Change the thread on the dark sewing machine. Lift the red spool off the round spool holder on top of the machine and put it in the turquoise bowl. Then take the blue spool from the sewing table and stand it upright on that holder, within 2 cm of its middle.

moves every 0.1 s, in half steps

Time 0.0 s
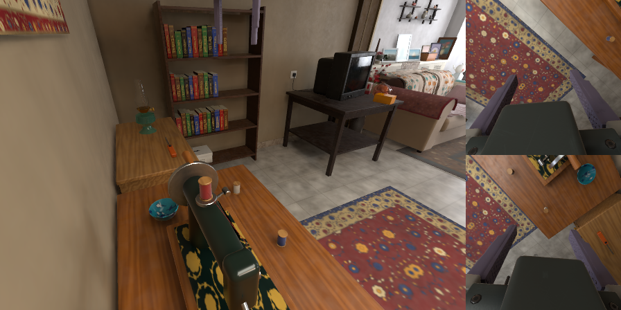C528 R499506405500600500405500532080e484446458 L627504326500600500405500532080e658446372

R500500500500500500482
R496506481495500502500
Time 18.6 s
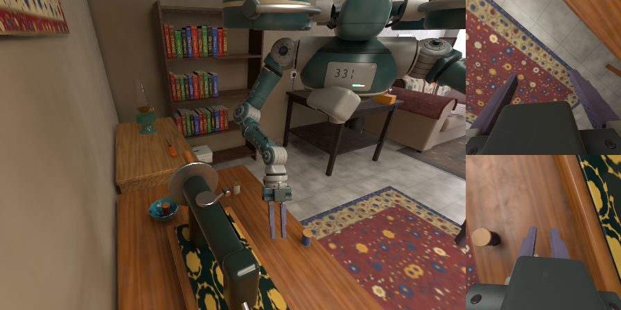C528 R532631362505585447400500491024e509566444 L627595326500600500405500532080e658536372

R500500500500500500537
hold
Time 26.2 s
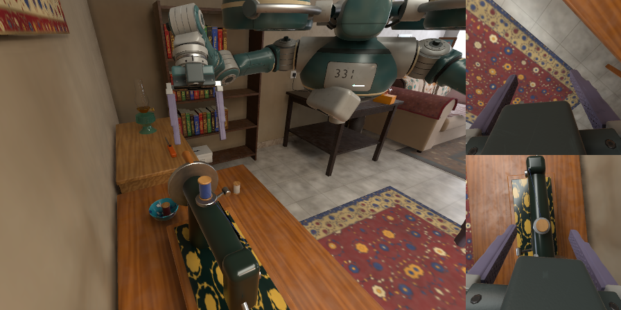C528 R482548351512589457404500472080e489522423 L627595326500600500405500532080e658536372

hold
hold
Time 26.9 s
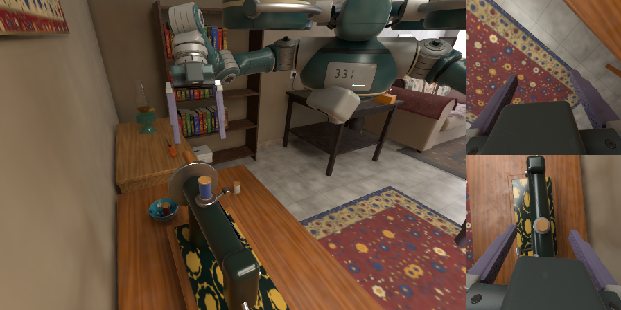C528 R482548351512589457404500472080e489522423 L627595326500600500405500532080e658536372

done
